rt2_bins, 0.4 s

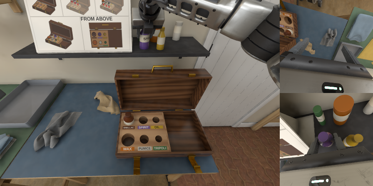R 648 -22 400, 67 6 -74, 8 -100 0, 46. L 291 385 382, 0 0 -100, -3 100 0, 110. Base. Head 0 45. Camera 121 0 558, 71 0 -71, 0 -100 0

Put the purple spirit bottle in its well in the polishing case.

0 128 128 130 128 128 128 166 128 128 128 128 128 128 0 128 128 128 128 128
